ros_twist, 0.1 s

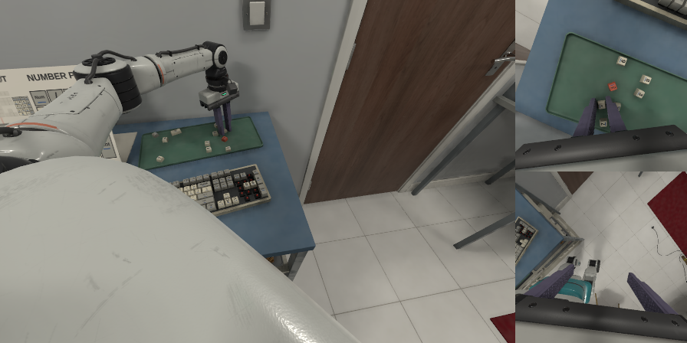R 314 -200 1265, 0 0 -100, 0 -100 0, 128. L 517 556 867, 0 0 -100, -100 5 0, 23. Base. Head 41 49. Camera 129 51 1337, 50 44 -75, 66 -75 0

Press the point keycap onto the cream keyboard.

right_twist: {linear: {x: 0.000, y: 0.000, z: 0.000}, angular: {x: 0.00, y: 0.00, z: 0.00}}
right_gripper: {position: 0.128}
left_twist: {linear: {x: -0.001, y: -0.002, z: -0.008}, angular: {x: 0.00, y: 0.00, z: 0.00}}
left_gripper: {position: 0.009}
cmd_vel: {linear: {x: 0.000, y: 0.000}, angular: {z: 0.00}}
head: {pan: 0.00, tilt: 0.00}
